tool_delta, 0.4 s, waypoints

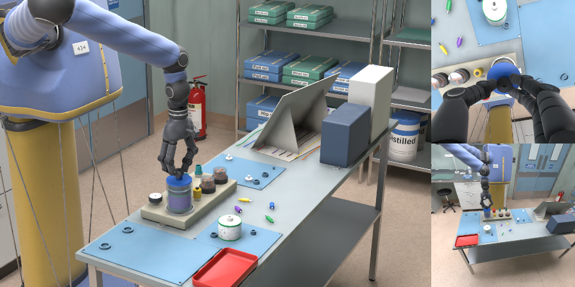R -118 905 1989, 0 100 0, -71 0 -70, 21, tips 0 -23 175, 15 21 178, -15 21 178. Base. Camera 1052, 0 38 92, 100 0 0

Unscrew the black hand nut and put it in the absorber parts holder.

R498501499500500409485t500525489i500479491m500479492 B500500500
